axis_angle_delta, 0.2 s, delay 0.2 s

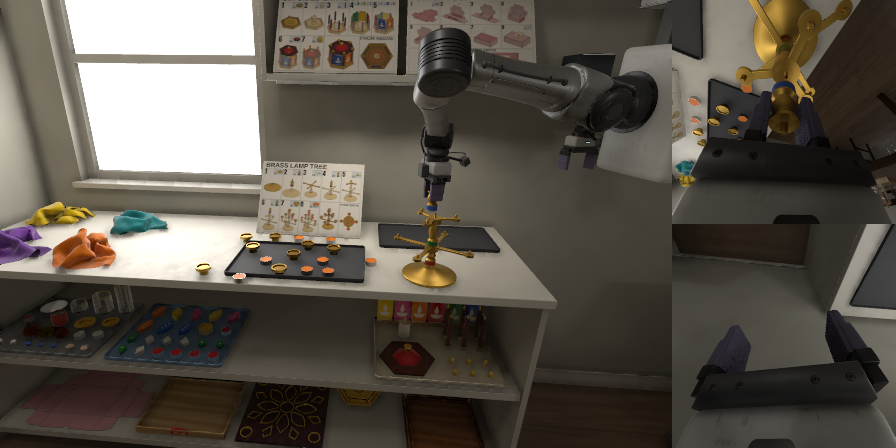R 453 -149 306, 0 0 -100, 1 100 0, 94. L 291 474 267, 1 -1 -100, -100 1 -1, 31. Base. Camera -707 966 570, 92 -19 -35, -19 -98 1

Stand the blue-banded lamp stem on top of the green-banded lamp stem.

right position: 0.0 0.0 0.0
left position: -0.1 -1.4 -0.4; rotation: -0.24 -0.13 -0.96 0.1; gripper: 2.1
base: 0.0 0.0 0.0
